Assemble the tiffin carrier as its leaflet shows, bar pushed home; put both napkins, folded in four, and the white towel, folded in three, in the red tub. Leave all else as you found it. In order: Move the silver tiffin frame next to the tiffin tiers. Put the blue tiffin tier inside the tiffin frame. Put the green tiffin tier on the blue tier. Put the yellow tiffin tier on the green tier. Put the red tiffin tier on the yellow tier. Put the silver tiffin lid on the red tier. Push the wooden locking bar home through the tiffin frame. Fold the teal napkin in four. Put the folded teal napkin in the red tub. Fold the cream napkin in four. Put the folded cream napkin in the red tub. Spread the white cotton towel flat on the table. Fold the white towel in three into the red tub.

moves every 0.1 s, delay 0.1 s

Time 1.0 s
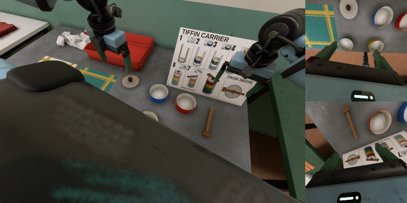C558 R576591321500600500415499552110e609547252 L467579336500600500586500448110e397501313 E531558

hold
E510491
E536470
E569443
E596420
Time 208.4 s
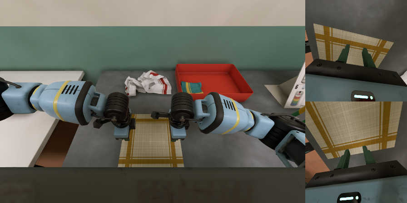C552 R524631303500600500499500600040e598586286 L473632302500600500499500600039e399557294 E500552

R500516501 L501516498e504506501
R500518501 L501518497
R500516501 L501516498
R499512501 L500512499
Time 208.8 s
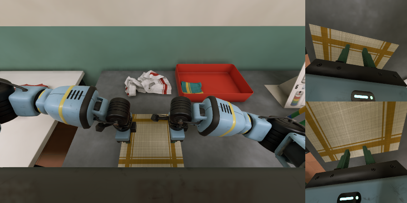C552 R524638304500600500499500600040e598588284 L473638301500600500499500600039e400560294 E500552

R500510500 L500510500
R500507500 L500508500
R500505500 L500505500
R500503500 L500503500
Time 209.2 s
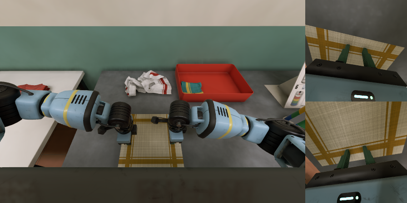C552 R524641304500600500499500600040e598589284 L473642301500600500499500600039e401562294 E500552

hold
hold
hold
R500501500500500500495 L499503500501500500496
hold
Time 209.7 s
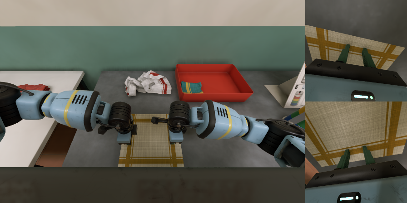C552 R524642304500600500499500600040e598590284 L473642301500600500499500600039e401562294 E500552

hold
hold
R500501500500500500496 L500503501500500500496
hold
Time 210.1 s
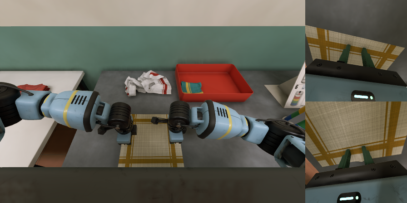C552 R524642304500600500499500600031e598590284 L473642301500600500499500600031e400562294 E500552

hold
hold
R500501500499501500496 L499503500501500501496
hold
R500502501500500500500
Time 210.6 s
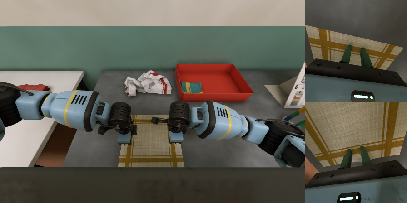C552 R524642304500600500499500600027e598590284 L473642301500600500499500600027e401562294 E500552

hold
R501501500
R501501500500500500496 L499503501500500500496
hold
hold
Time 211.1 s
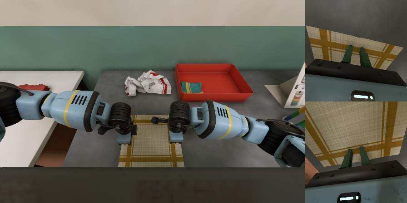C552 R524642304500600500499500600023e598590284 L473642301500600500500500600023e401562294 E500552

hold
R500501500500500500496 L499503501500499500496
hold
hold
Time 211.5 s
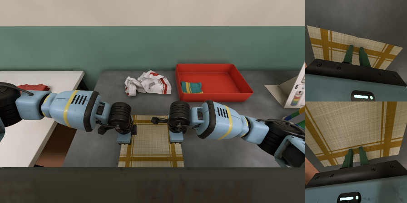C552 R524642304500600500499500600019e598590284 L473642301500600499499501600019e400562294 E500552

L499503500501500501500
R500501501499500500496 L499503500501500501496
hold
L499503501500500500500
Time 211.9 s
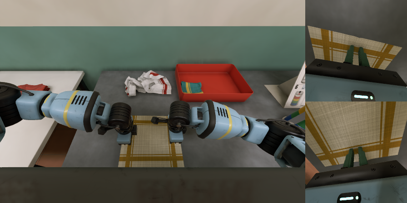C552 R524642304500600500499500600015e598590284 L473642301500600500499500600015e401562294 E500552

R500502500500500500496 L499503501500500500495
hold
hold
R500501500500500500495 L499503501500500500495
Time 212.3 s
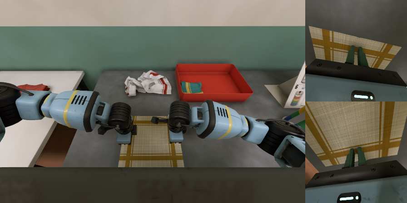C552 R524642304500600500499500600011e598590284 L473642301500600500499500600011e401562294 E500552

R500501500500500500495 L499503501500500500495
R501502500500500500495
hold
hold
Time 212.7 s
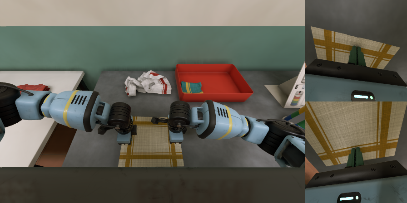C552 R524642304500600500499500600001e598590284 L473642301501600500499500600002e400562294 E500552

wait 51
R500498500 L499500500
R500495499 L499496499
R500488498 L500489498
R501482497 L500482497500500500495
R501479496 L500479496
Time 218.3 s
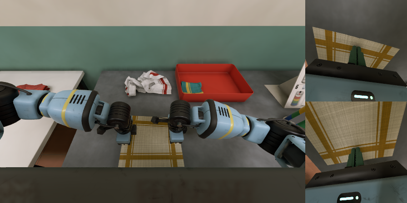C552 R524638303500600500499500600001e599588284 L473638300500600500499500600001e400560293 E500552

R500479495 L500479496
R500479495 L501479495
R500479495e501486508 L501479494
R500480493e502481510 L500479493
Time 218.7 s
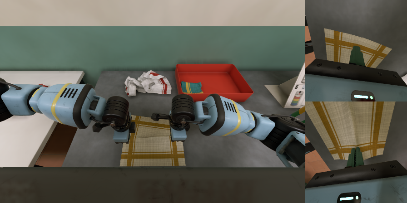C552 R524630301499600500499500600001e599586286 L473630298500600500499500600000e399557294 E500552

R500480492e502483508 L500480491
R500481491e501484507 L500480491
R501481489e502480509 L500480490
R501482488e502477509 L500481489e500487501
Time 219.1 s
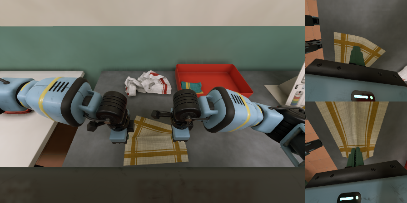C552 R524620298500600500499500600001e600576291 L473620295500600500499500600000e397551294 E500552

R500482488e501478509 L500482488
R500482489e499483506 L501482488
R500484489e499490504 L500485489500500500500
R500488492500501500500e499491503 L500488492
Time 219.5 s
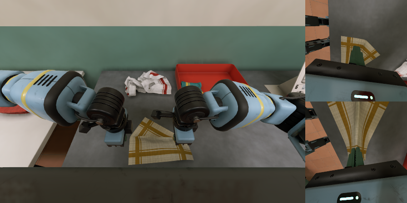C552 R524613293500600500499500600001e600570293 L473613290500600500499500600000e397547294 E500552

R500493495e499491503 L500493495
R500496498e500494502 L500496497
hold
hold
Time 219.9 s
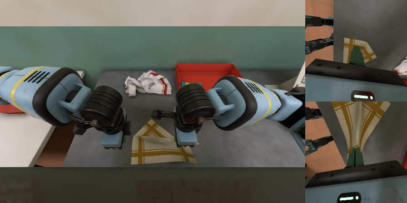C552 R524609291500600500500500600001e600566294 L473609287500600500500500600000e397545294 E500552

hold
hold
hold
L502503503500500498510
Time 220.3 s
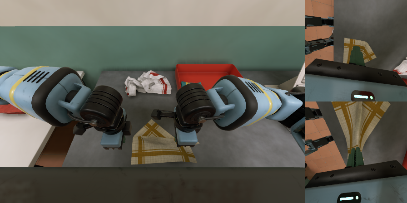C552 R524609291500600500500500600001e600566294 L473609287500600500499500600000e397545294 E500552

L504507505500501496513
L506513508500502493500
L509517511499504490510
L510520513499504488500
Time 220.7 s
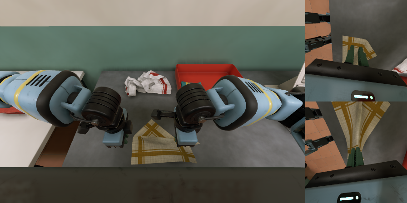C552 R524609291500600500500500600001e600566294 L475613290508600500502500600020e395548293 E500552

L511521515499504487509
L511521515499504487500
L511520514499504487510
L510519513500504488500
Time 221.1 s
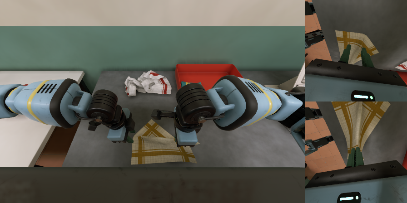C552 R524609290500600500500500600001e600566294 L481623297529596497509501600042e390558288 E500552

L509518512500504489503
L507513510500502491500
L504509506499501494500
L502504502500501497500
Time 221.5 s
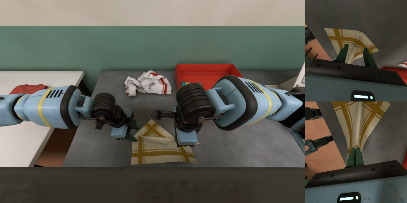C552 R524609290500600500500500600001e600566294 L484629301540591495512500599045e389563286 E500552

hold
hold
hold
L501501500
L502503500499500500497
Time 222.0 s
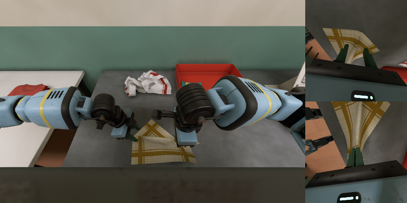C552 R524609291500600500500500600001e600566294 L484629301542591495513499599045e388564285 E500552

L504507500
L506510500500500500496
L506511499
L506511499e507503504
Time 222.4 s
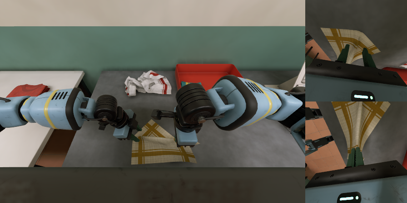C552 R524609290500600500500500600001e600566294 L486633301542591495513500599040e390566286 E500552

L506511500
L506511500500500500496
L505511499
L505510500
